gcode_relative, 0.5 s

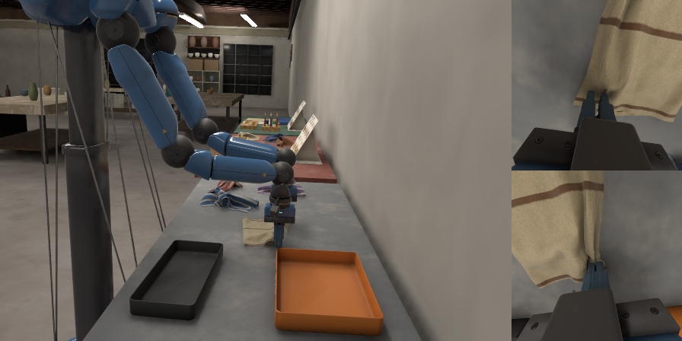R 542 -128 813, 0 0 -100, 100 0 0, 1. L 555 89 819, 0 0 -100, -100 1 0, 10. Base. Camera 523 -1439 1342, -4 97 -22, 100 5 4

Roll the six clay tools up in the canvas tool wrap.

T1 G91 G1 X0.0 Y0.0 Z0.0 A0.0 B0.0 C0.0 S0.0
T2 G91 G1 X9.7 Y5.7 Z-0.9 A0.0 B0.0 C0.0 S18.1
